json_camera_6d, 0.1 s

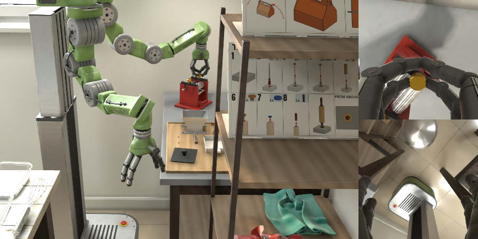R -128 194 1511, -1 92 40, -76 25 -60, 126, tips 18 -74 147, 18 74 147, -18 74 147, -18 -74 147. L 111 -259 2359, -4 85 52, 99 -1 10, 0, tips 18 8 140, 18 -2 138, -18 -17 145, -18 17 145. Base. Camera 869, 2 -92 -40
{"right": {"position": [-0.128, 0.194, 1.511], "rotation": [0.649, 0.308, -0.695, -0.760, 0.248, -0.600], "gripper": 0.126, "thumb": [0.018, -0.074, 0.147], "index": [0.018, 0.074, 0.147], "middle": [-0.018, 0.074, 0.147], "ring": [-0.018, -0.074, 0.147]}, "left": {"position": [0.111, -0.259, 2.359], "rotation": [-0.091, -0.521, 0.849, 0.995, -0.011, 0.101], "gripper": 0.000, "thumb": [0.018, 0.008, 0.140], "index": [0.018, -0.002, 0.138], "middle": [-0.018, -0.017, 0.145], "ring": [-0.018, 0.017, 0.145]}, "base": [0.000, 0.000, 0.000]}

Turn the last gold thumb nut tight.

{"right": {"position": [-0.128, 0.195, 1.511], "rotation": [0.649, 0.309, -0.695, -0.760, 0.249, -0.600], "gripper": 0.126, "thumb": [0.018, -0.074, 0.147], "index": [0.018, 0.074, 0.147], "middle": [-0.018, 0.074, 0.147], "ring": [-0.018, -0.074, 0.147]}, "left": {"position": [0.113, -0.260, 2.360], "rotation": [0.067, -0.525, 0.849, 0.998, 0.047, -0.050], "gripper": 0.000, "thumb": [0.018, 0.009, 0.140], "index": [0.018, -0.003, 0.139], "middle": [-0.018, 0.004, 0.136], "ring": [-0.018, -0.004, 0.136]}, "base": [0.000, 0.000, 0.000]}
